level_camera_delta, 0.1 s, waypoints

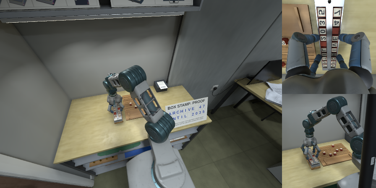R -210 694 527, 0 100 0, -87 -1 50, 83, tips 0 -50 157, 52 0 157, 0 52 157, -51 0 157. Base. Camera 753, 0 71 70, 100 0 0

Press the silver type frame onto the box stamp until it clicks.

R500504500499501499485t500520496i468499491m502469491r530499492 B500500500
